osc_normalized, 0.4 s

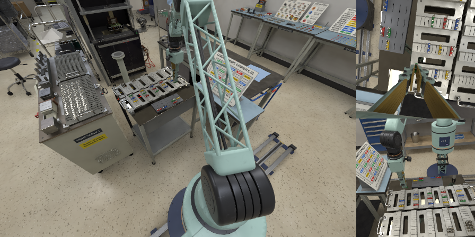R 894 -382 114, -3 1 -100, 100 5 -3, 6. Camera 43 167 795, 53 -36 -77, -56 -83 0

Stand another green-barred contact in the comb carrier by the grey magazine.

[0.207, -0.112, -0.151, 0.012, 0.001, 0.021, 1.00]
